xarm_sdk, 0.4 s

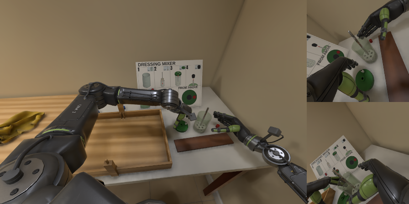R 552 -64 92, -1 97 -23, 100 1 1, 96, tips 15 -12 123, 21 104 125, 4 106 125, -13 107 121, -28 105 102. L 508 83 53, -1 -1 -100, -91 40 0, 96, tips 15 8 124, 21 -102 125, 4 -102 126, -12 -103 122, -28 -102 104. Base. Head 28 41. Camera 97 39 524, 67 36 -65, 47 -88 0
right.set_servo_cartesian([551.9, -63.6, 92.4, 178.3, -76.6, 92.3])
right.set_gripper_position(850)
right.move_thumb(14.9, -11.9, 122.9)
right.move_index(20.7, 104.1, 124.8)
right.move_middle(3.8, 106.3, 125.0)
right.move_ring(-12.5, 107.3, 121.3)
right.move_little(-28.2, 104.5, 102.1)
left.set_servo_cartesian([508.1, 83.2, 53.2, 179.8, -0.4, -113.8])
left.set_gripper_position(847)
left.move_thumb(15.2, 8.5, 124.1)
left.move_index(21.4, -102.1, 125.4)
left.move_middle(4.4, -102.2, 125.5)
left.move_ring(-12.4, -102.6, 121.7)
left.move_little(-28.4, -102.0, 103.7)
base.move(0.0, 0.0, 0.0)
head.move(28.0, 40.8)

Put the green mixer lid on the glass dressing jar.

right.set_servo_cartesian([553.1, -20.4, 80.7, 177.6, -77.3, 92.5])
right.move_thumb(15.2, -12.0, 123.5)
right.move_index(21.1, 106.0, 124.1)
right.move_middle(3.9, 106.3, 125.0)
right.move_ring(-12.5, 106.5, 121.7)
right.move_little(-27.7, 104.1, 102.6)
left.set_servo_cartesian([508.0, 84.0, 19.4, 180.0, -0.1, -113.3])
left.set_gripper_position(845)
left.move_thumb(15.1, 8.2, 124.6)
left.move_index(21.4, -101.6, 125.5)
left.move_middle(4.4, -101.9, 125.5)
left.move_ring(-12.3, -102.3, 121.6)
left.move_little(-28.3, -102.1, 103.7)
head.move(27.8, 40.8)
